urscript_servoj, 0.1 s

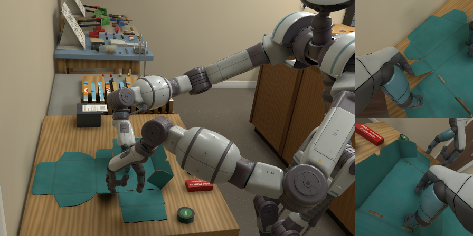R joints 73 24 -54 70 83 -72 -59, 785 -43 822, 1 0 -100, 3 100 0, 44, tips 21 13 153, 21 101 154, 8 54 92. L joints 67 34 -46 89 40 -75 27, 815 188 868, -11 2 -99, -98 17 11, 43, tips 21 -14 153, 21 -101 154, 8 -54 93. Torso joints 492. Base. Camera 949 1169 1610, -25 -87 -43, -97 24 9
servoj([1.2805, 0.4190, -0.9351, 1.2186, 1.4460, -1.2640, -1.0348]) # right
rq_move(160) # right
set_thumb([0.021, 0.013, 0.153]) # right
set_index([0.021, 0.101, 0.154]) # right
set_middle([0.008, 0.054, 0.092]) # right
servoj([1.1739, 0.5996, -0.8063, 1.5511, 0.6974, -1.3018, 0.4717]) # left
rq_move(164) # left
set_thumb([0.021, -0.014, 0.153]) # left
set_index([0.021, -0.101, 0.154]) # left
set_middle([0.008, -0.054, 0.093]) # left
set_torso([0.492])
set_base([0.000, 0.000, 0.0000])

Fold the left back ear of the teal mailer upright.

servoj([1.2691, 0.4080, -0.9415, 1.1821, 1.4440, -1.2536, -1.0670]) # right
rq_move(166) # right
set_thumb([0.021, 0.016, 0.153]) # right
set_index([0.022, 0.101, 0.154]) # right
servoj([1.1877, 0.5857, -0.8074, 1.5395, 0.7121, -1.3077, 0.4576]) # left
rq_move(160) # left
set_index([0.024, -0.104, 0.155]) # left
set_torso([0.490])
set_base([0.000, 0.000, -0.0001])
